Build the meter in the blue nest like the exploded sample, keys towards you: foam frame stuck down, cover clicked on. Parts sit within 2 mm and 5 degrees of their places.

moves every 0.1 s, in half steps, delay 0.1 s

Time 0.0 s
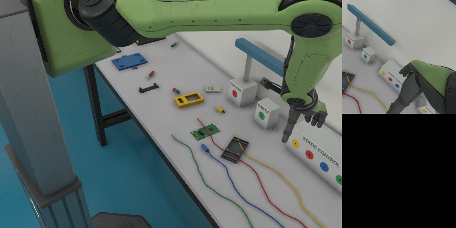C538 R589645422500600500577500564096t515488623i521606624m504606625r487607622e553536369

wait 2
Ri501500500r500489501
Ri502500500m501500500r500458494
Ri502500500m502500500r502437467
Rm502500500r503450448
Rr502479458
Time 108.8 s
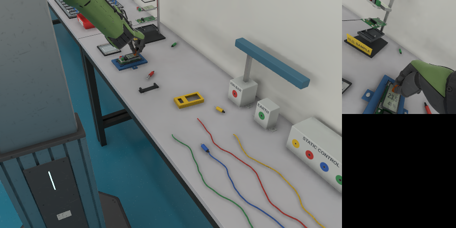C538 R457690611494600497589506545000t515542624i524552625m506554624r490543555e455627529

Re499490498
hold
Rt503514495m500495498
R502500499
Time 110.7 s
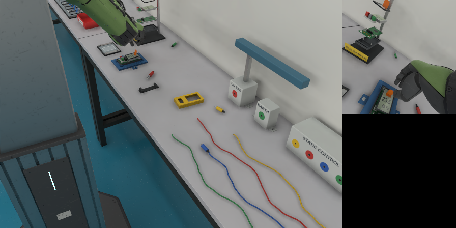C538 R458679611498600497590503544012t515533624i524561626m507561625r490540566e458624530

R500492500e500492500
R500480500e500478500
R500472500e500472500
R499478498e500478500
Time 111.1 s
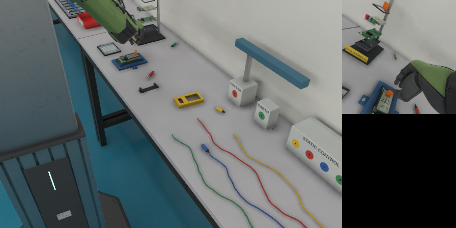C538 R458676611498600497590503544012t515533624i524561626m507561625r490540566e458621530

hold
hold
hold
hold
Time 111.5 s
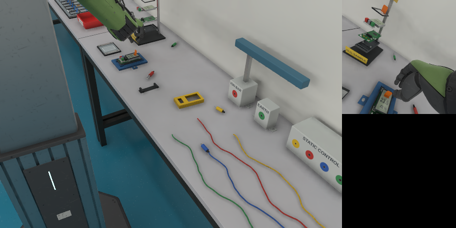C538 R457675611498600497590503544012t515533624i524561626m507561625r490540566e458619529

R520502494508486494500t500498500i500502500m500502500
R539506486516474492500t500490500i500510500m500510500
R547510481518468491500t500482500i500518500m500518500
R547510481519468492500t500476500i500524500m500524500
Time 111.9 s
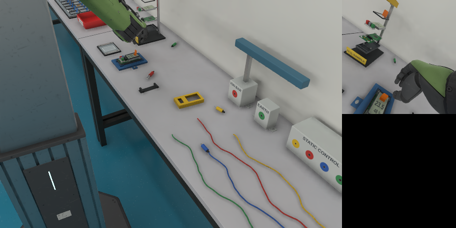C538 R464676609503600506582494557031t515524624i524570626m507570625r490540566e467617522

R545508482517466493500t500479500i500520500m500521500
R545506482516466494500
R545504482512464497500
R549502479511464498500
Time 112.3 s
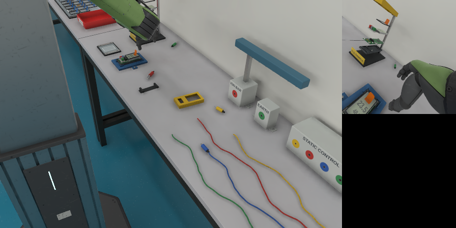C538 R474677606504598518565484575071t515504624i524590626m507591625r490540566e482608513

R550500478507462500500
R549500479504462502500
R548500478501462504500
R549500477496464505500
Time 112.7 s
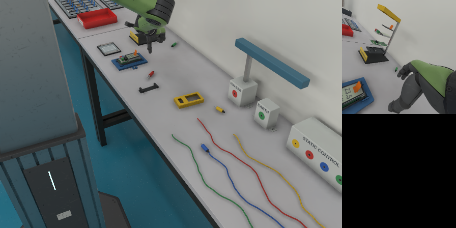C538 R485677601497598521542483589072t515503624i524590626m507591625r490540566e493593511

R550500474493464507500
R550500471493464507500
R550502464490464507500
R549500455490464507500
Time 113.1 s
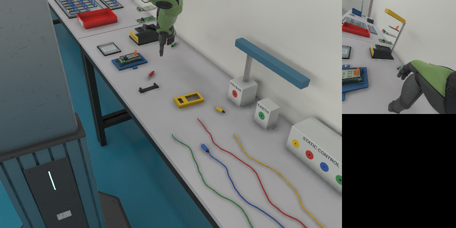C538 R495678595488598513518489598072t515503624i524590626m507591625r490540566e498582513

R550500445490464507500
R549500433490464507500
R548500420491466508500
R545498410493466507500
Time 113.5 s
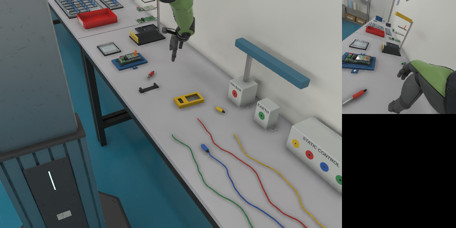C538 R506678580481598502492496600072t515503624i524590626m507591625r490540566e499578512

R541498403494466506500
R535498397496468505500
R531500395496472505500
R529500392498474504500
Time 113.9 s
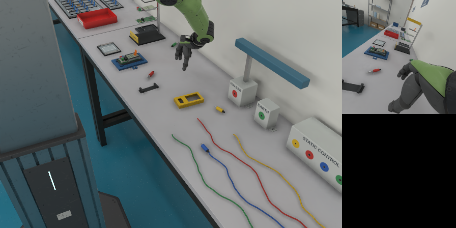C538 R514678559478597494469498595072t515503624i524590626m507591625r490540566e500579506

R524498392499476503500
R521498392499476503500
R516498391501478502500
R512496398503480501500
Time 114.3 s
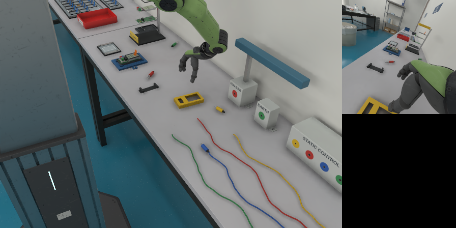C538 R519678536478597491453497588072t515503624i524590626m507591625r490540566e501580497

R507496435501488502500
hold
hold
hold
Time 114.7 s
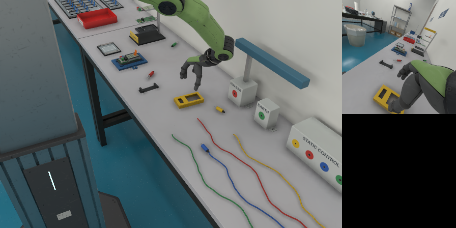C538 R520677527477597491449496586072t515503624i524590626m507591625r490540566e501581494

R498500501500500500500
R499506498501500497500
R496542498506508487500
R494578499511514476500
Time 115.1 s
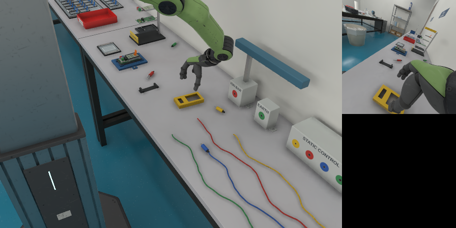C538 R520681527481598492450497587072t515503624i524590626m507591625r490540566e500582493

R494584499511516473500
R496572498509514477500
R499554498507510481500
R499538498504506488500
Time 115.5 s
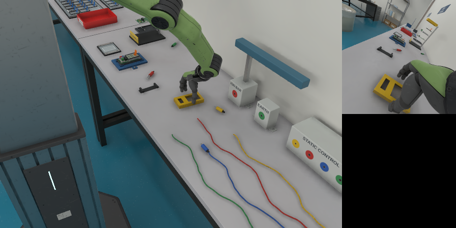C538 R519696527497600500459499591072t515503624i524590626m507591625r490540566e496591487

R498520501503504493500
R500508500
hold
hold
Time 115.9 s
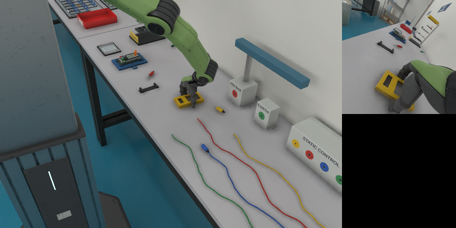C538 R519699527500600501460499592072t515503624i524590626m507591625r490540566e495593486

Rt500505500i500497500m500496500
Ri500496500m500495500
Rt500505500m500495500
Rt500505500i500496500m500495500
Ri500496500m500495500
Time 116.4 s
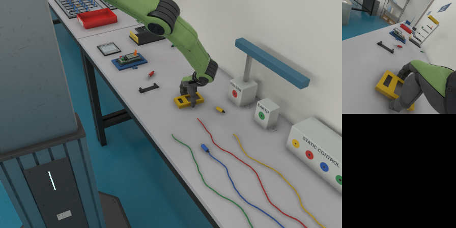C538 R519699527500600501460499592063t515508624i524586626m507586625r490540566e495593486

Rt500504500i500496500m500495500
Rt499504500i500496500m500495500
Rt499499500i500495500m499500500
Ri500495500m500501500
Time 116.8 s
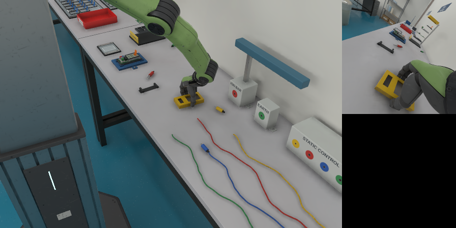C538 R519699527500600501460499592056t515511624i524582626m507581625r490540566e495593486

Rt500505500i499498500m500497500
Rt501517498i499495499m500492498r500501498
Rt502527496i499491499m500488498r500500497
Rt502527495i499488498m499488497r500500497
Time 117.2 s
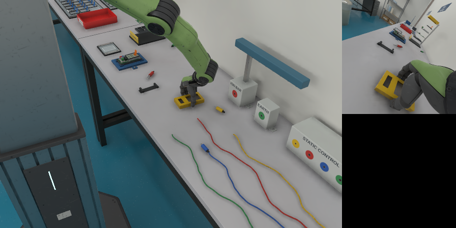C538 R519699527500600501460499592053t515512624i524580625m506580625r490541565e495593486

Rt502528495i499486498m499486497r500500497
Rt502527495r500500497
Rr500500497
Rm500486497r500500497
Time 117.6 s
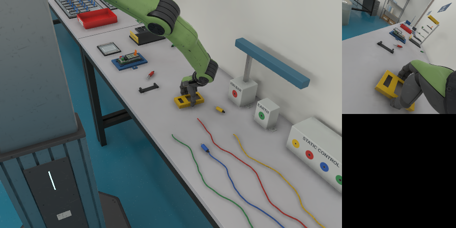C538 R519699527500600501460499592052t515513624i524580625m506580625r490540561e495593486

hold
Rr500501497
hold
hold
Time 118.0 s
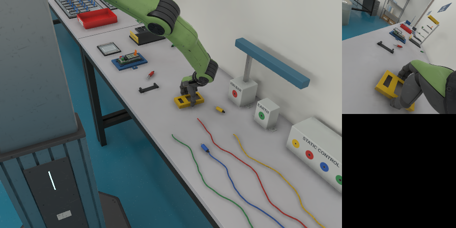C538 R519699527500600501460499592052t515513624i524580625m506580625r490541557e495593486

Rr500501499
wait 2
R501484502498496504500
R501468502496494508500
R502454503492492513500
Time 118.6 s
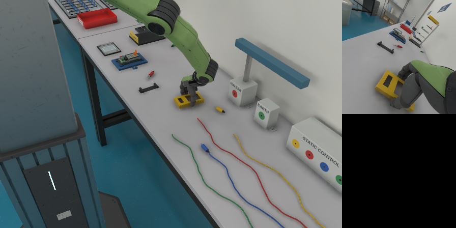C538 R519697528498600500459499591052t515513624i524580625m506580625r490542556e496590487

R506444508490492514500
R513434530487492513500
R517428554486496512500
R511434574485502510500
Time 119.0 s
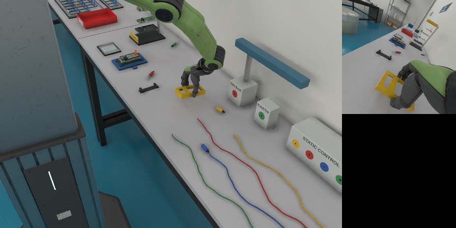C538 R521684531489599492454502589052t515513624i524580625m506580625r490542556e501580495

R499448585487506506500
R479474591489512502500
R460494592491516497500
R449506589494520494500
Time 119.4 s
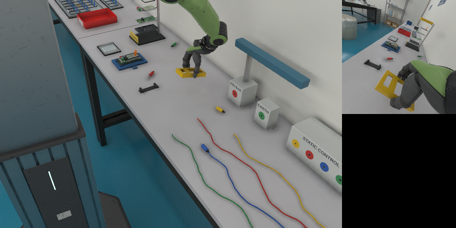C538 R519676549485598484460509591052t515513624i524580625m506580625r490542556e502573508

R444510585497522492500
R437510583499524491500
R436506574499522491500
R458502545500514493500
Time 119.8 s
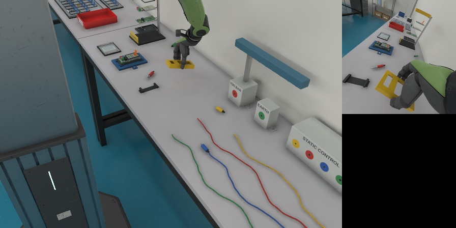C538 R507677567487598483475513596052t515513624i524580625m506580625r490542556e501569516

R487500516
hold
hold
hold
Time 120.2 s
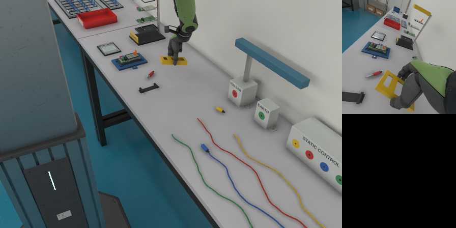C538 R504678571489598484480514597052t515513624i524580625m506580625r490542556e500568518

hold
B500500504
B500500515
B500500532
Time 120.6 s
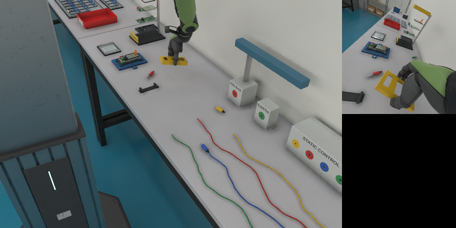C538 R503678572489598484479514597052t515513624i524580625m506580625r490542556e500568519

R497500502 B500500548
R493498504 B500500560
B500500568
B500500571
